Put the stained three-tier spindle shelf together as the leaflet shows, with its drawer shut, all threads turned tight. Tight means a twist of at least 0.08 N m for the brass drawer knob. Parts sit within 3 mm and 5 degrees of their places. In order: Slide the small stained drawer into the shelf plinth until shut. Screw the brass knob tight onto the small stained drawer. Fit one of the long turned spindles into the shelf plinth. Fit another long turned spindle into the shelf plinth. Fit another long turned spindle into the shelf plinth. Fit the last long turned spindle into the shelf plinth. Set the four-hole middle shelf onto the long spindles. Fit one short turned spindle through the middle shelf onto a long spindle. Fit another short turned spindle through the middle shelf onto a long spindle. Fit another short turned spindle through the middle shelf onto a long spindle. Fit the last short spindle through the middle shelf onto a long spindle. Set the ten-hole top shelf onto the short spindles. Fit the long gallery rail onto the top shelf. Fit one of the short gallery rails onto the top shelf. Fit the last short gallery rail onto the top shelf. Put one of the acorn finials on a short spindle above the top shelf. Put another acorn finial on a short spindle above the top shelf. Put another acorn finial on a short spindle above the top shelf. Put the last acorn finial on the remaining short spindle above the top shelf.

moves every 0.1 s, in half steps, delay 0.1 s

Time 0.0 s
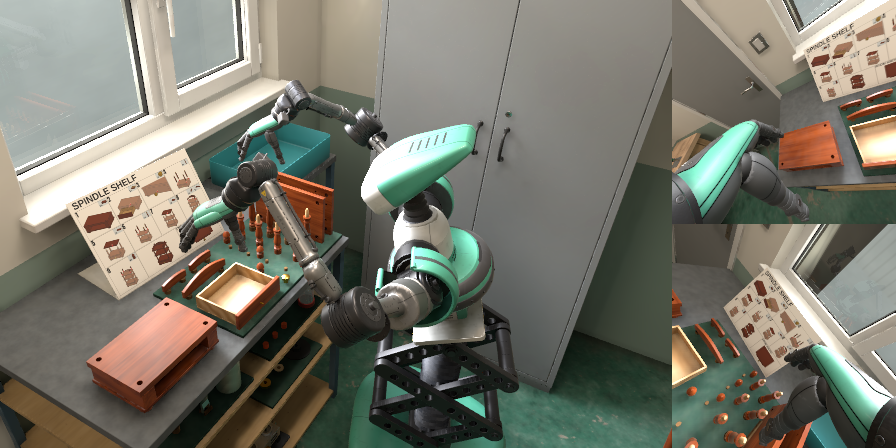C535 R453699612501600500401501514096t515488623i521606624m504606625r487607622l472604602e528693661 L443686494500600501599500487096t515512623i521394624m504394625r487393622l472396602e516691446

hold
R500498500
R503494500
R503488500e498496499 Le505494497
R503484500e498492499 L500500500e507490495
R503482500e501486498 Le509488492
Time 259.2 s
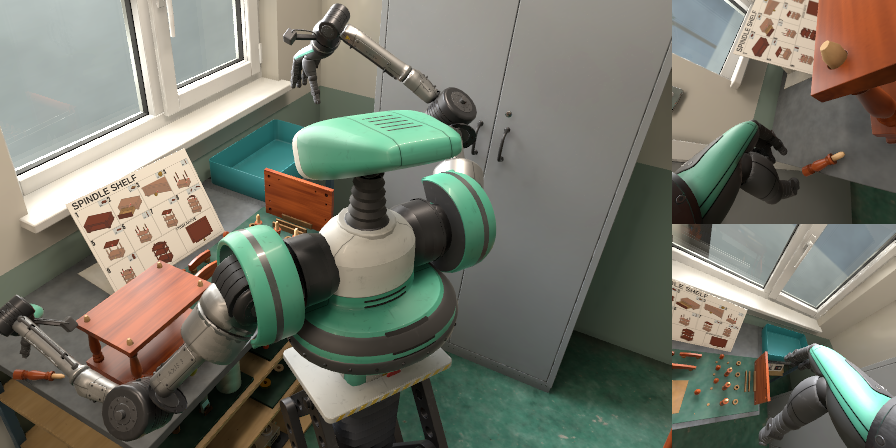C535 R486639592501600499449501586096t515488623i521606624m504606625r487607622l472604602e569633551 L336746473468595500514505401024t515482625i515428626m506457574r490460566l479461560e423711407

L504556511494520513500t500496499i500503499m500500501r499500500
L507558516494516511500t500492499i500505499m500500498r500500498l500500498
L509556520495512509500t500498500i500498500m500499500r501500500l500500501
L508552519497508507500m500500501l500500501
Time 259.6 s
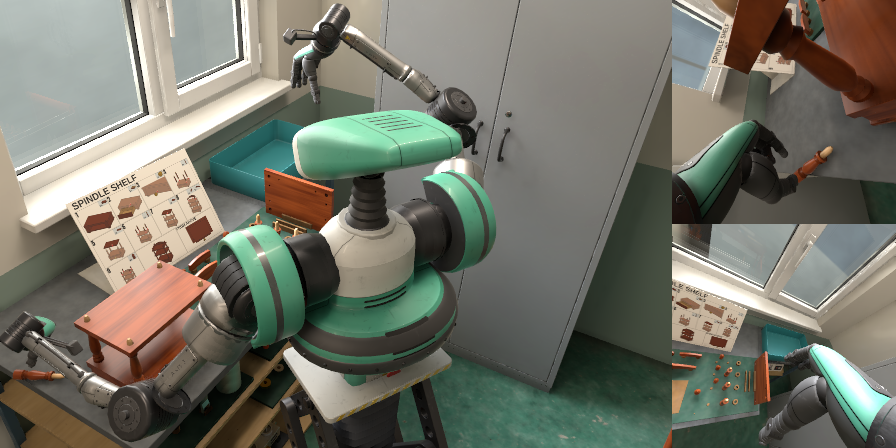C535 R486639592501600499449501586096t515488623i521606624m504606625r487607622l472604602e569633551 L337757476460592501500501400015t515475624i515434625m506457573r490460565l479461558e425713408

L504540511
L503526505
L502512501t500501500
hold
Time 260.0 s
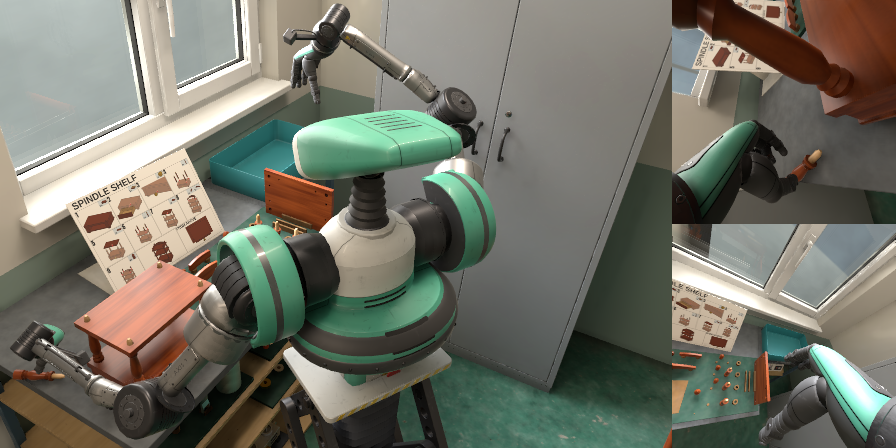C535 R486639592501600499449501586096t515488623i521606624m504606625r487607622l472604602e569633551 L338765478458591501498500400018t515476624i516430625m506457575r491460566l479461560e426714411

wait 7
L498500499
hold
hold
hold
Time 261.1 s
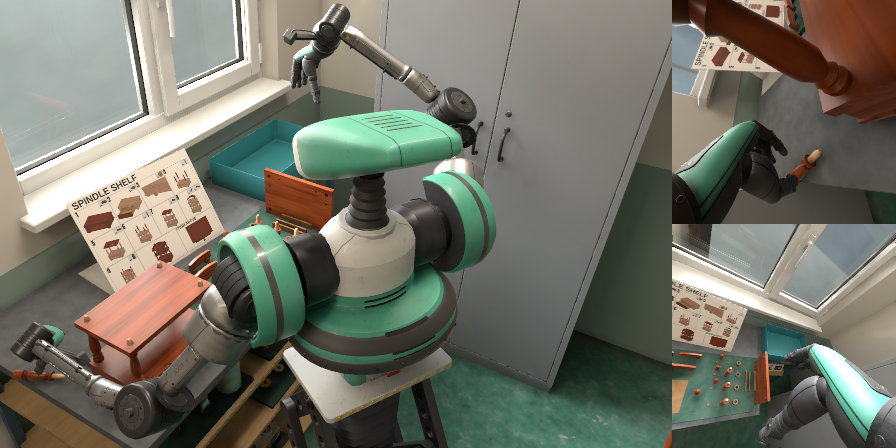C535 R486639592501600499449501586096t515488623i521606624m504606625r487607622l472604602e569633551 L338765478458591501498500400019t515477624i516430625m506457575r491460566l479461560e426714411

L500510500
L499522502499498502500
L499538502
L499546502
L499542502
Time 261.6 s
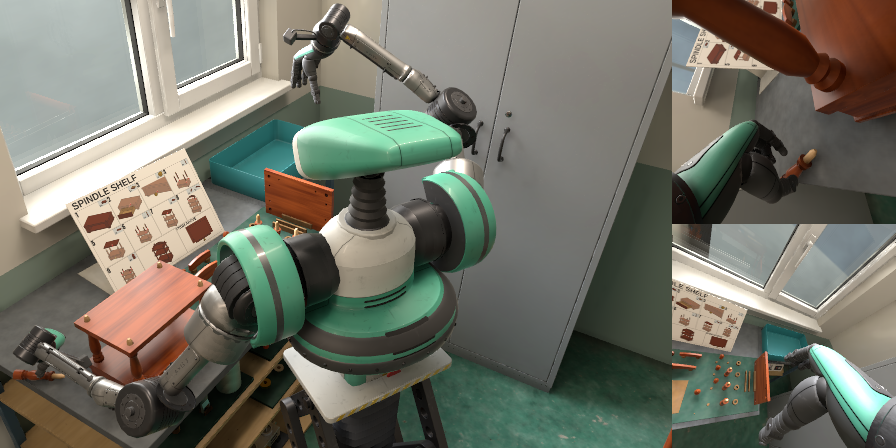C535 R486639592501600499449501586096t515488623i521606624m504606625r487607622l472604602e569633551 L338771478457590500499500400019t515477624i516430625m506457575r491460566l479461560e427715413

L499528502
L500514500
hold
hold
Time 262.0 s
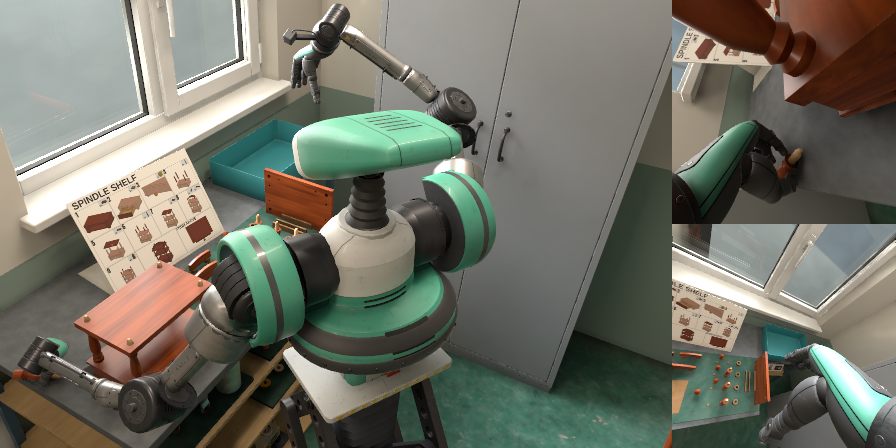C535 R486639592501600499449501586096t515488623i521606624m504606625r487607622l472604602e569633551 L337776478457590500499500400019t515477624i516430625m506457575r491460566l479461560e427716415

Lt500498500i499502500
Lt500495500i499504500
hold
Lt500496500i500505500
Lt500497500i500505500
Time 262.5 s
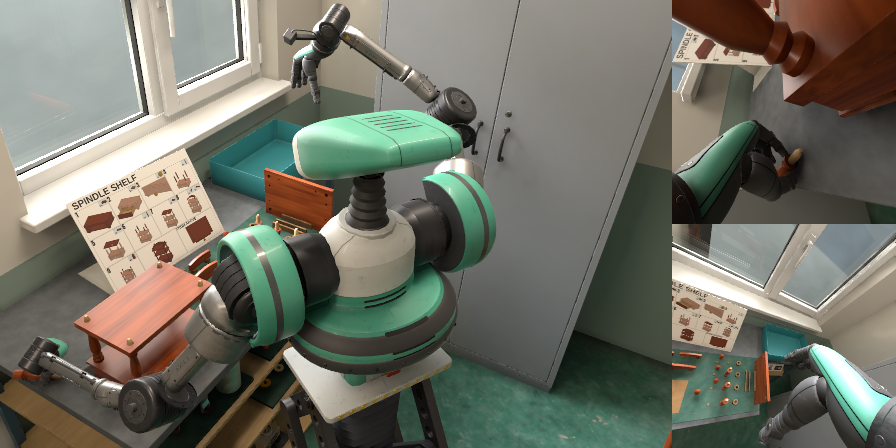C535 R486639592501600499449501586096t515488623i521606624m504606625r487607622l472604602e569633551 L337776478457590500499500400013t515472624i515433625m506457574r491460566l479461560e427716415

Lt500497500i501505500
Lt500497500i501505500
Lt500500499i500501500
Lt500495498i500506498m500500499r499500499l500500499
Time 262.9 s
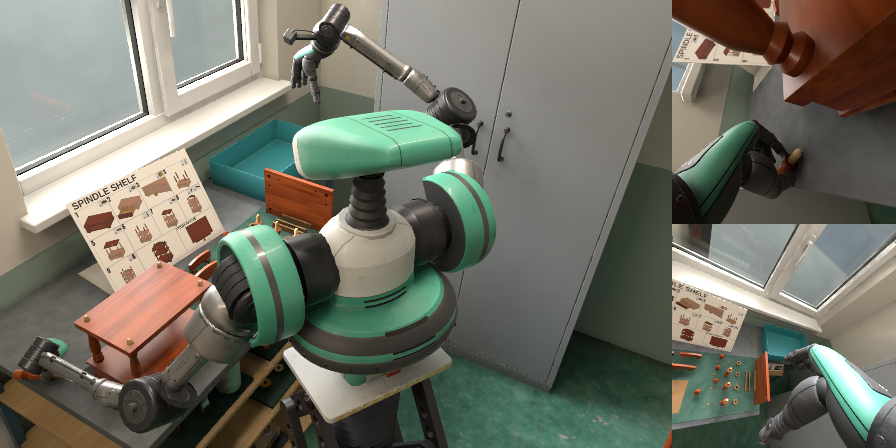C535 R486639592501600499449501586096t515488623i521606624m504606625r487607622l472604602e569633551 L337776478457590500499500400009t515470624i516437626m506457574r491460566l479461560e427716415

Lt501490497i501510496m500500497r500500497l501500497
Lt501488497i502512496r500500497
Lt501488497m500500497r500500497l501499497
Lt501487497m500500497r500500497l501500497
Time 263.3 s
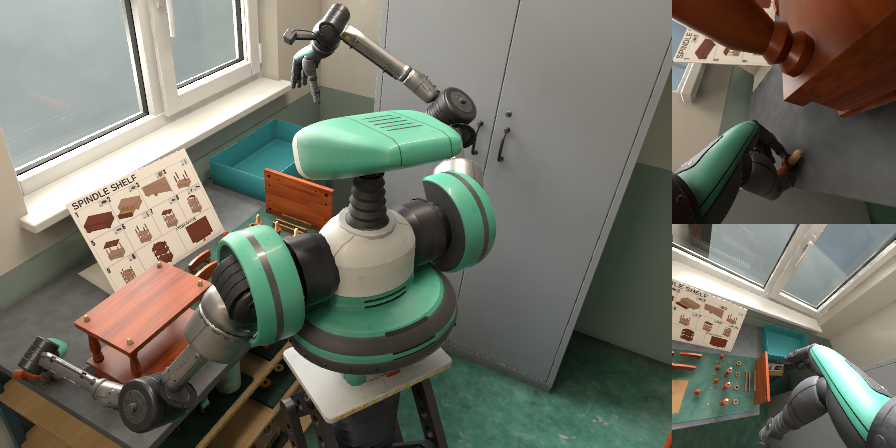C535 R486639592501600499449501586096t515488623i521606624m504606625r487607622l472604602e569633551 L337776478457590500499500400007t515470624i516439625m506457572r490460563l479461557e427716415

Lm500500497r500500497l500500498
Lm500500497r500500497l500500498
Lt499497501i502503500m500500497l500500498
Lt501487496i502506498
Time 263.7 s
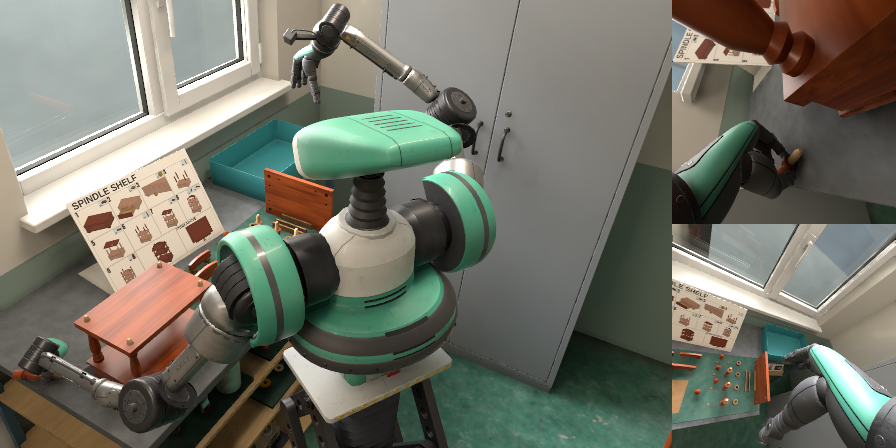C535 R486639592501600499449501586096t515488623i521606624m504606625r487607622l472604602e569633551 L337776478457590500499500400007t515469624i516438625m506456568r491460559l479460554e427716415

hold
Lt502488497
Lt501492498i501510498
hold
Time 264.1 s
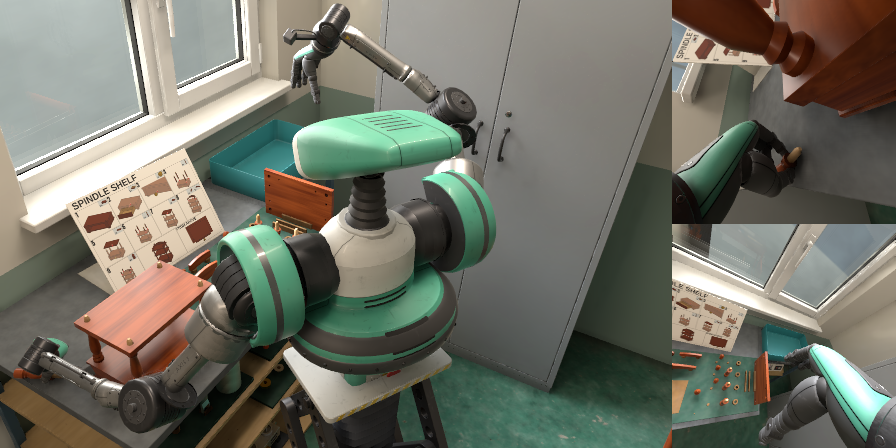C535 R486639592501600499449501586096t515488623i521606624m504606625r487607622l472604602e569633551 L337776478457590500499500400005t515466624i517436626m506457567r491460559l479461553e427716415

Lt501491498i501509498
hold
hold
hold
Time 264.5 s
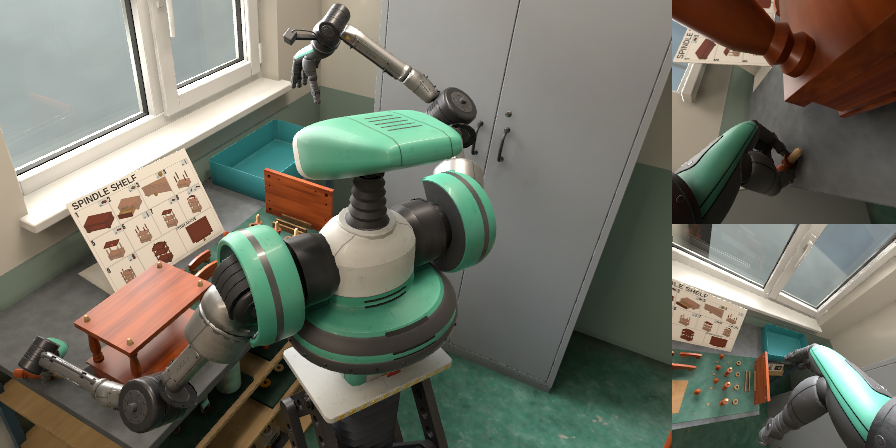C535 R486639592501600499449501586096t515488623i521606624m504606625r487607622l472604602e569633551 L337776478457590500499500400005t515466624i517436626m506457567r491460559l479461553e427716415

L500492500
L500478500
L500452500
L500432500e500496484
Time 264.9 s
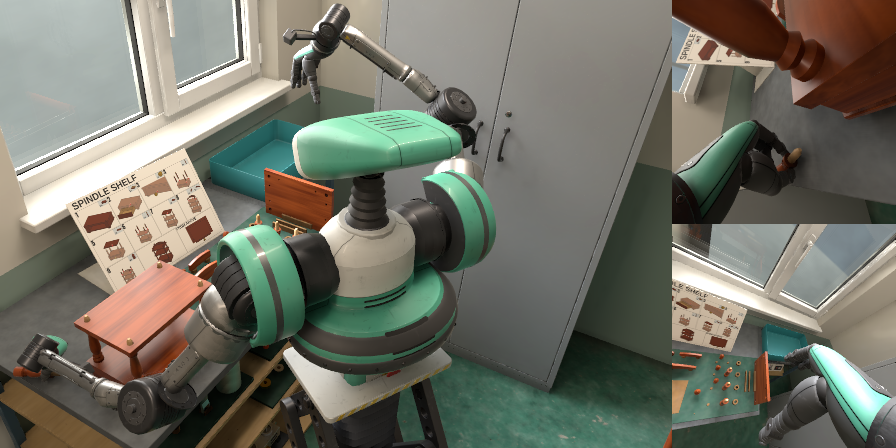C535 R486639592501600499449501586096t515488623i521606624m504606625r487607622l472604602e569633551 L337773478457590500499500400005t515467624i517436626m506457567r491460559l479461553e427715414

L502416501
L503412500
L504410495501498498500
L503414490502500494500
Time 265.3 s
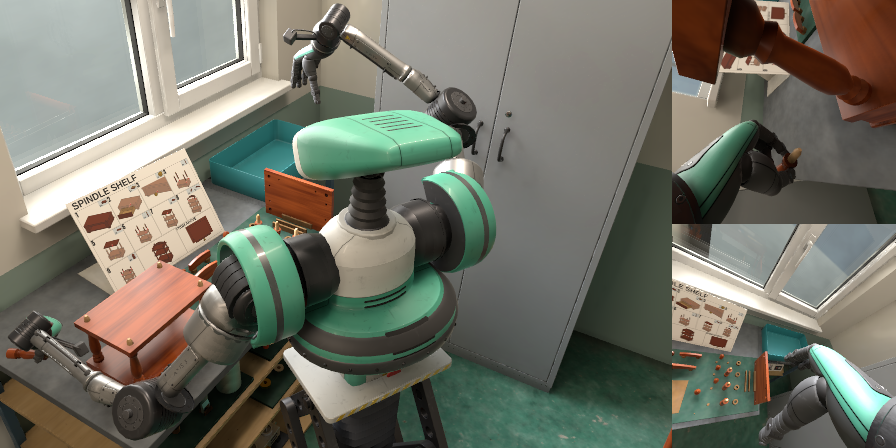C535 R486639592501600499449501586096t515488623i521606624m504606625r487607622l472604602e569633551 L338754478457590500499500400005t515467624i517436626m506457567r491460559l479461553e425713409

L509426476507502488500
L513438462512502482500
L521450448517502475500
L525456440521504471500
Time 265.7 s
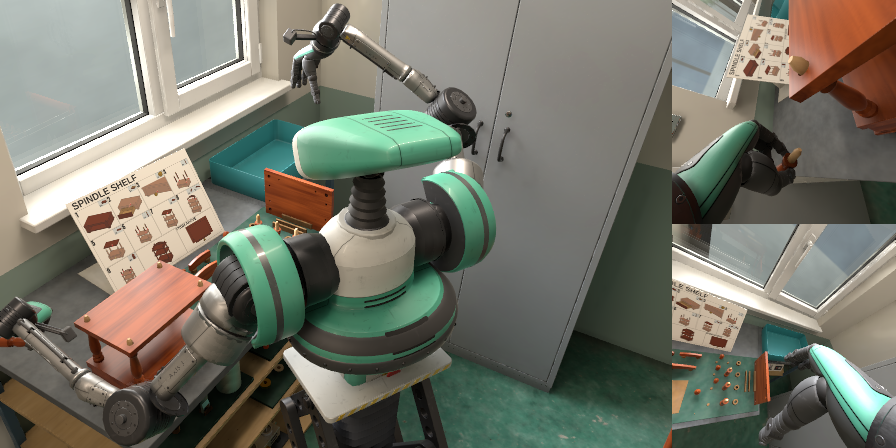C535 R486639592501600499449501586096t515488623i521606624m504606625r487607622l472604602e569633551 L341740471468594508499508400005t515467624i517436626m506457567r491460559l479461553e424710403

L528458440521502468500
L529458444519500467500
L535454454518496465500
L539450462516492464500
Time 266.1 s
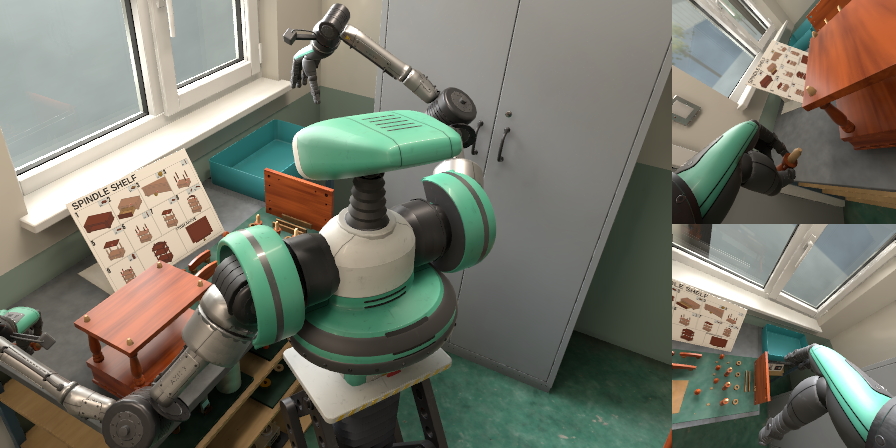C535 R486639592501600499449501586096t515488623i521606624m504606625r487607622l472604602e569633551 L348731460489597522502522402005t515467624i517436626m506457567r491460559l479461553e426710399

L541446471513490464500
L543444478510488465500
L546440488510486465500
L546438494509484463500
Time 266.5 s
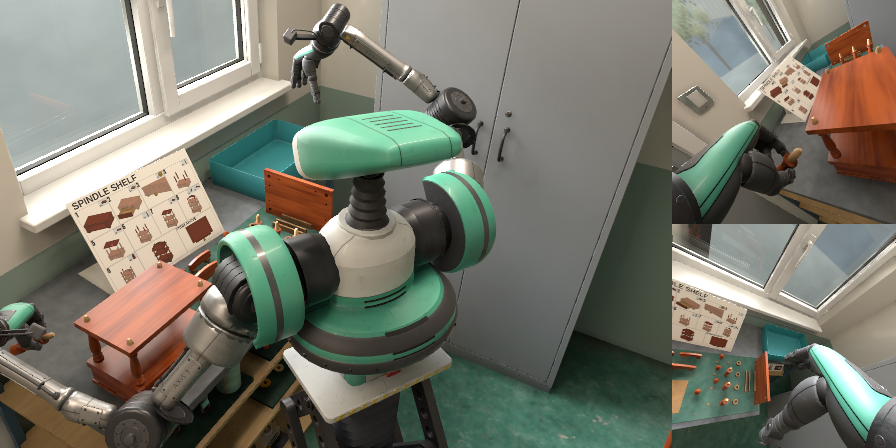C535 R486639592501600499449501586096t515488623i521606624m504606625r487607622l472604602e569633551 L358720456511595530517528405005t515467624i517436626m506457567r491460559l479461553e428710397

L545436498506484464500
L543438504506484464500
L537442509506484464500
L530446514507484462500
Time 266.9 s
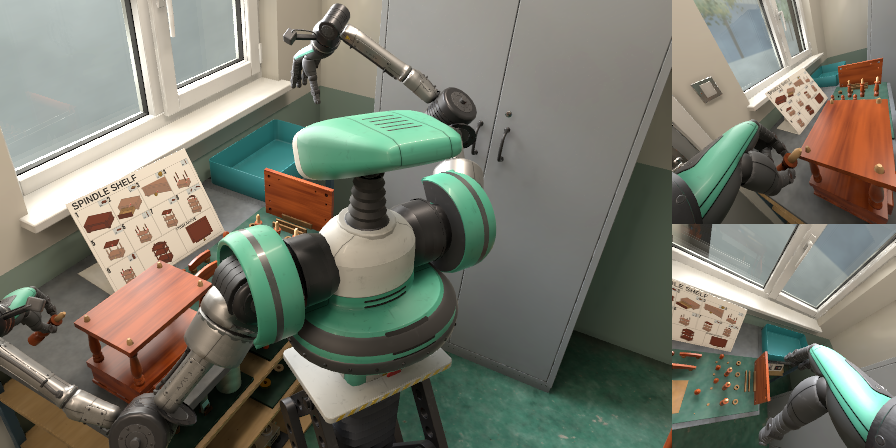C535 R486639592501600499449501586096t515488623i521606624m504606625r487607622l472604602e569633551 L367707456530588536534525410005t515467624i517436626m506457567r491460559l479461553e429710396

L522450518507484462500
L515454523508486465500
L507460529508486465500
L502464535507486462500
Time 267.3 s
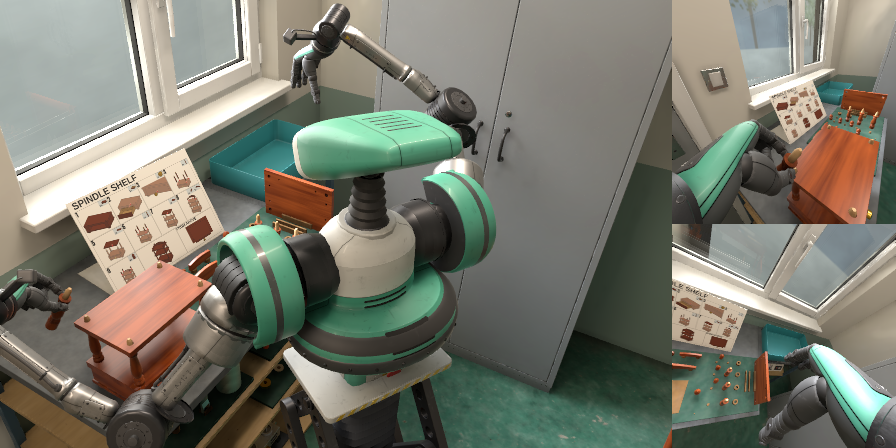C535 R486639592501600499449501586096t515488623i521606624m504606625r487607622l472604602e569633551 L371698460545578543548519414005t515467624i517436626m506457567r491460559l479461553e427710398

L497468539507486462500
L494472539508488465500
L493480538506488467500
L494490533507490469500
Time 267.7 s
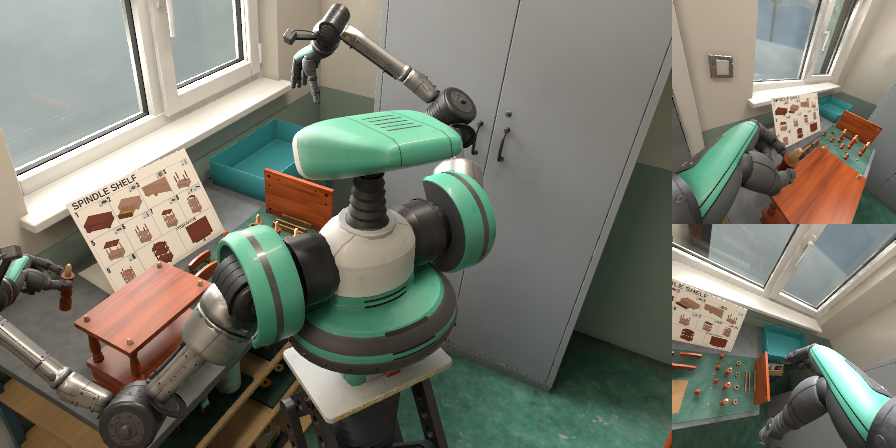C535 R486639592501600499449501586096t515488623i521606624m504606625r487607622l472604602e569633551 L371691468560562551559509420005t515467624i517436626m506457567r491460559l479461553e423708401

L496504527504490475500
L497518520504492483500
L497534513502494488500
L499544507502496494500
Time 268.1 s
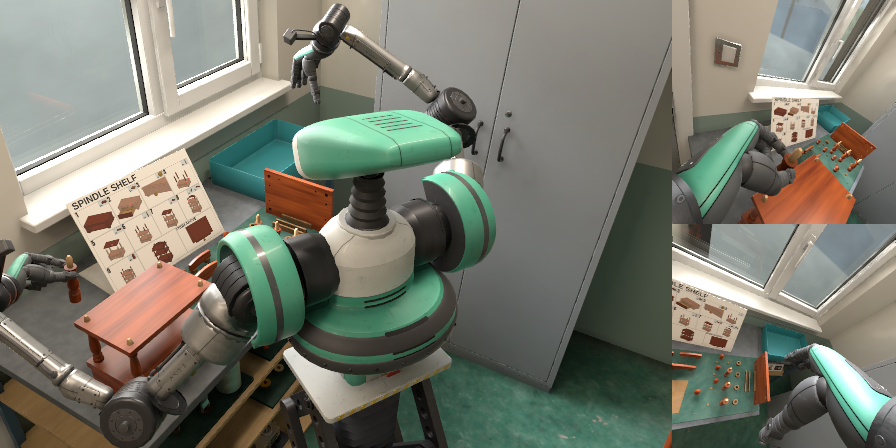C535 R486639592501600499449501586096t515488623i521606624m504606625r487607622l472604602e569633551 L370693474566550556565500424005t515467624i517436626m506457567r491460559l479461553e424710404

L500540503501498496500
L502530501
L500514500
hold
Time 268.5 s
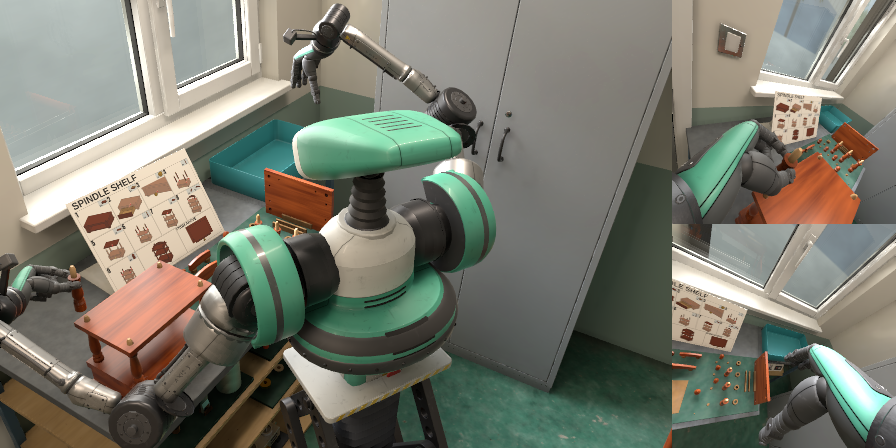C535 R486639592501600499449501586096t515488623i521606624m504606625r487607622l472604602e569633551 L370700475566548557566499425005t515467624i517436626m506457567r491460559l479461553e426712404

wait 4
L500500500
hold
hold
hold
L501500498
L501504498500500497500
L503508497499500494500
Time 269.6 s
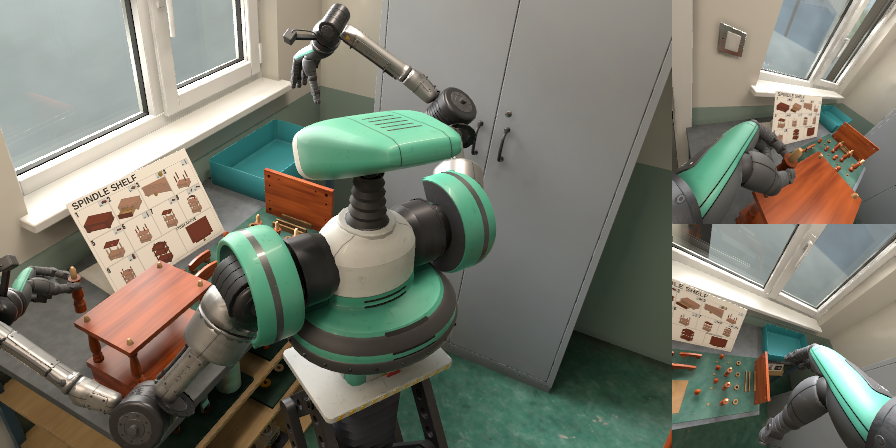C535 R486639592501600499449501586096t515488623i521606624m504606625r487607622l472604602e569633551 L370700475566548557566499425005t515467624i517436626m506457567r491460559l479461553e426712404

L503510497501500493500
L503510497501500493500
L503510497499500494500
L501510498
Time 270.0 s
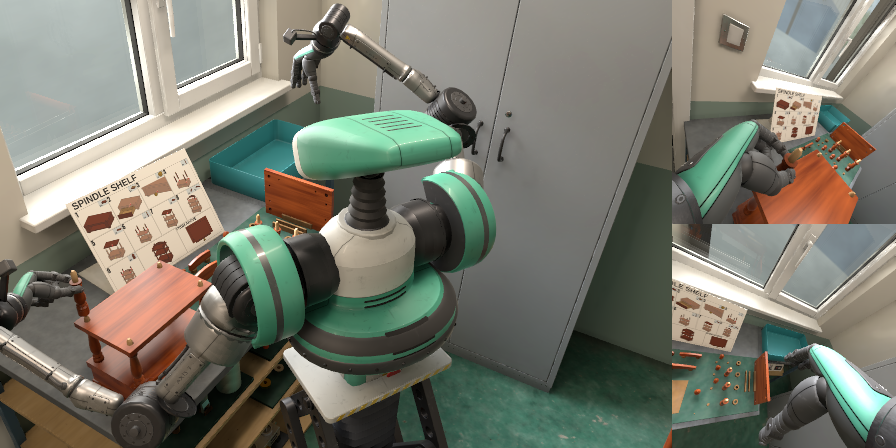C535 R486639592501600499449501586096t515488623i521606624m504606625r487607622l472604602e569633551 L371702474569545557565496425005t515467624i517436626m506457567r491460559l479461553e427713404

L501510498
L500510500
L500510500
L500510500
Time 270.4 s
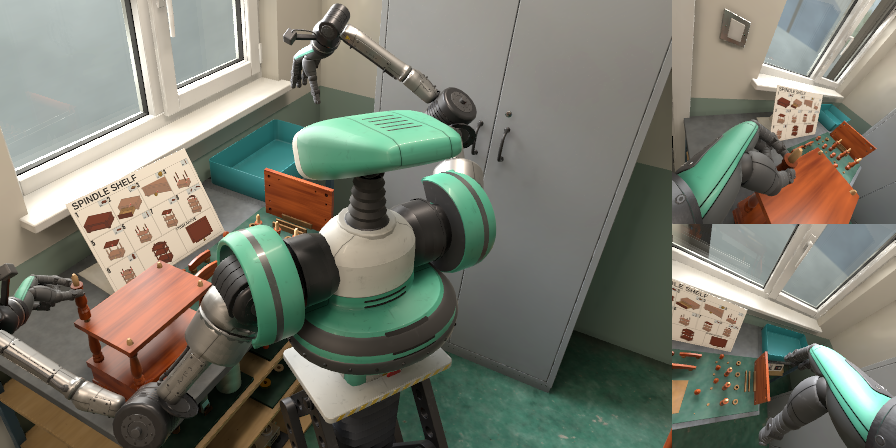C535 R486639592501600499449501586096t515488623i521606624m504606625r487607622l472604602e569633551 L371704474569545557565495425005t515467624i517436626m506457567r491460559l479461553e428713404

L500510500
L500508500
L500508500
L501506498
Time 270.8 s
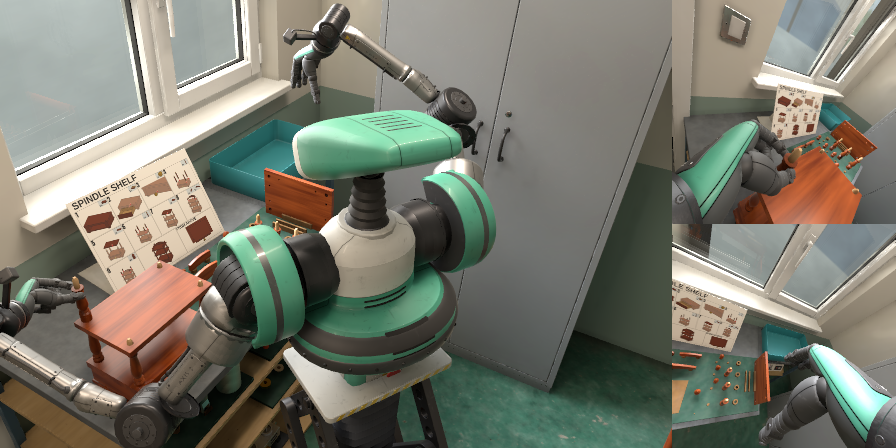C535 R486639592501600499449501586096t515488623i521606624m504606625r487607622l472604602e569633551 L371706474569545557565495424005t515467624i517436626m506457567r491460559l479461553e428714404

L501504498
L500504500
L500504500
L500500500
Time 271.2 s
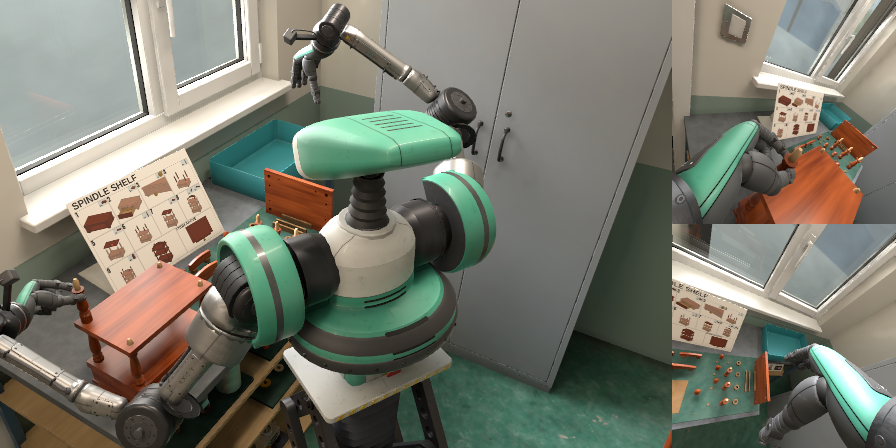C535 R486639592501600499449501586096t515488623i521606624m504606625r487607622l472604602e569633551 L371707474569545557565496425005t515467624i518436626m506457567r491460559l479461553e429714404

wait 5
Lt501492498i501507498
Lt500497499i500503499
Lt500501500i500499500
hold
Lt500502500i500498500
Lt500502500i500498500
Lt500505500i500496500
Lt500510500i499492500m500500504r500500502l500500502
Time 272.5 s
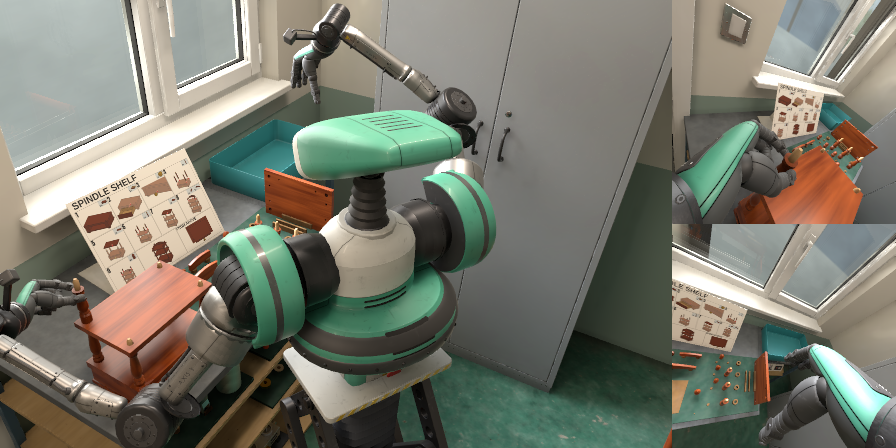C535 R486639592501600499449501586096t515488623i521606624m504606625r487607622l472604602e569633551 L371707474569545557565495425010t515470625i518433626m506457567r491460559l479461553e428714404

Lt500510500i498493500m500500506
Lm500500506r499499505l500500504
Li499499499
Li499500499m500500502r500499503l500500503
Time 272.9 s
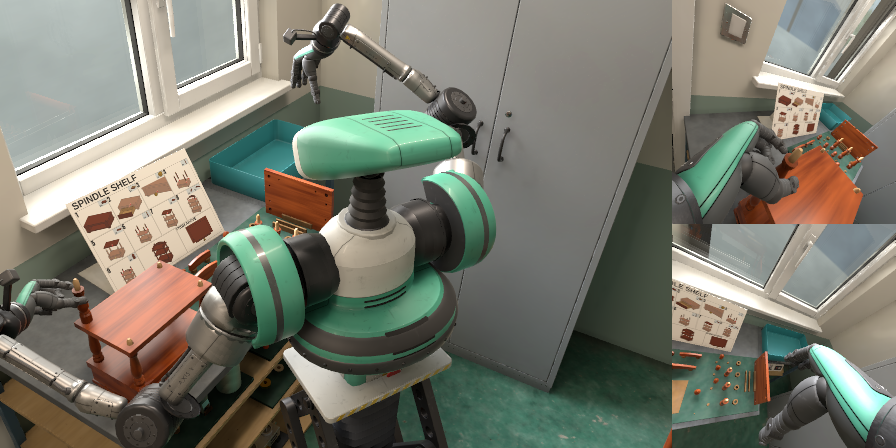C535 R486639592501600499449501586096t515488623i521606624m504606625r487607622l472604602e569633551 L371707474569545557565495425024t515480625i516426626m506457573r490460562l479461556e428714404

Lr500500502
Lr500500502l500500502
hold
Lr500500501
Ll501500500
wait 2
L494494495
L489488488
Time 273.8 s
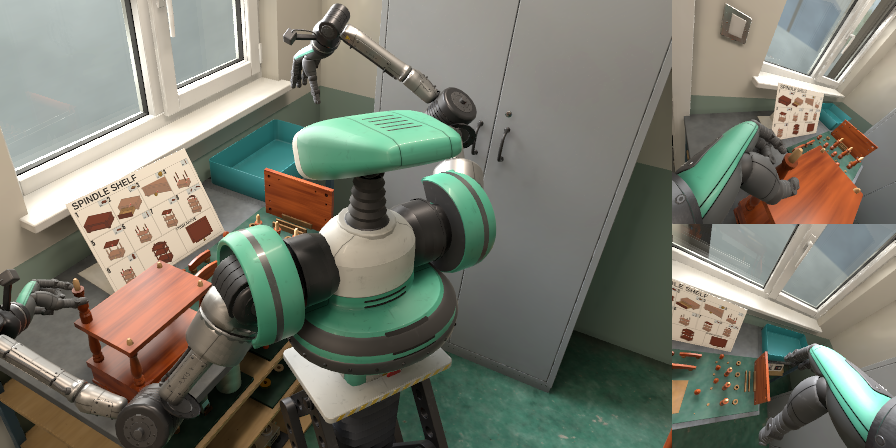C535 R486639592501600499449501586096t515488623i521606624m504606625r487607622l472604602e569633551 L371707474569545557565495425024t515480625i515426625m506457574r490460566l479461560e428714404

L483478483
L478468480
L478452482500502500500
L484438487
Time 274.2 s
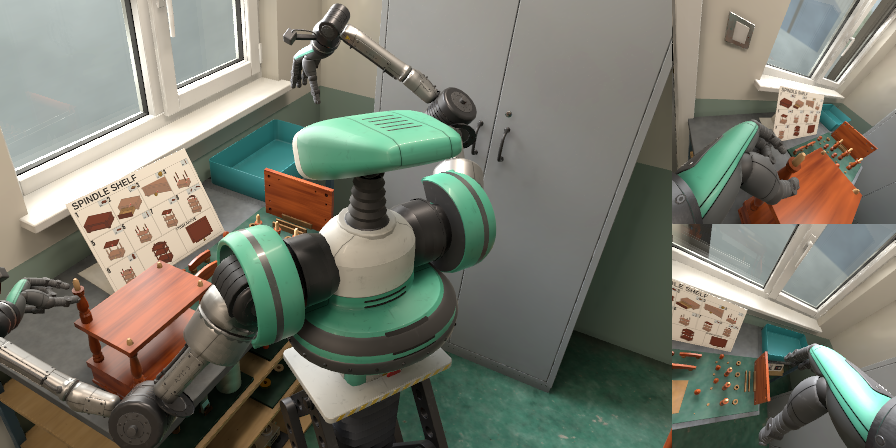C535 R486639592501600499449501586096t515488623i521606624m504606625r487607622l472604602e569633551 L367702470569545557565495424024t515480625i515426625m506457574r490460566l479461560e424710404

L489434494496500502500
L488438498492498507500
L485450503487496513500
L481460508483494517500
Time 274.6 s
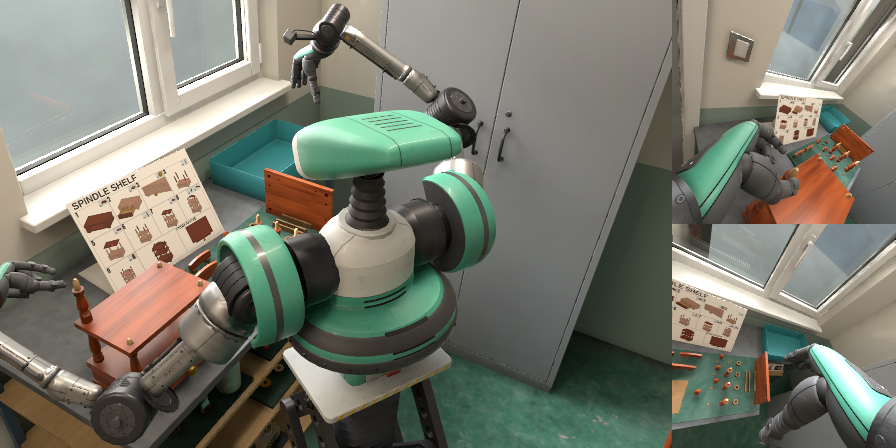C535 R486639592501600499449501586096t515488623i521606624m504606625r487607622l472604602e569633551 L364689469567549555566495425024t515480625i515426625m506457574r490460566l479461560e418703403

L478472511478494521500
L477478510476494524500
L480484509478494521500
L482486509481496518500
